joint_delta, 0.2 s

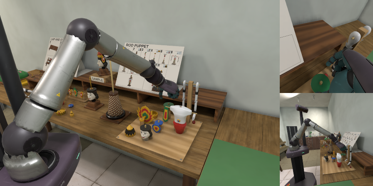R joints -52 42 0 80 -42 21 89, 498 518 137, -2 37 -93, 100 8 1, 45, tips 15 5 125, 15 88 125, 6 44 74, -10 40 66, -22 39 59. Torso joints 586. Base. Camera 446 -421 592, -10 90 -42, 99 9 -4

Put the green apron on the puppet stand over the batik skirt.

R496508494500497491506500t500501500i500500500m500500500r500500500l500500500
